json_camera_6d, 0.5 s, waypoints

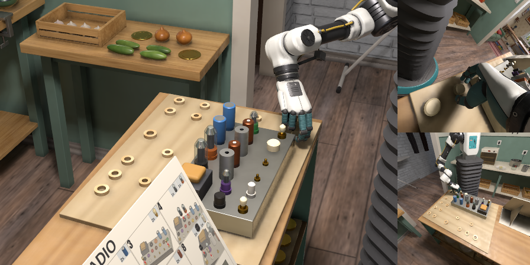R 259 -3 1584, 0 85 53, 27 51 -82, 41, tips 15 19 124, 23 75 125, 6 75 125, -10 40 66, -21 39 60. Base. Camera 882, 0 -85 -53
{"arm": {"position": [0.259, -0.003, 1.584], "rotation": [0.964, -0.141, 0.225, 0.265, 0.512, -0.817], "gripper": 0.041, "thumb": [0.015, 0.019, 0.124], "index": [0.023, 0.075, 0.125], "middle": [0.006, 0.075, 0.125], "ring": [-0.010, 0.040, 0.066], "little": [-0.021, 0.039, 0.060]}, "base": [0.000, 0.000, 0.000]}

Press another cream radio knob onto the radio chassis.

{"arm": {"position": [0.258, 0.005, 1.589], "rotation": [0.964, -0.139, 0.225, 0.265, 0.514, -0.816], "gripper": 0.012, "thumb": [0.015, 0.028, 0.125], "index": [0.023, 0.064, 0.125], "middle": [0.006, 0.064, 0.125], "ring": [-0.010, 0.040, 0.066], "little": [-0.021, 0.039, 0.060]}, "base": [0.000, 0.000, 0.000]}
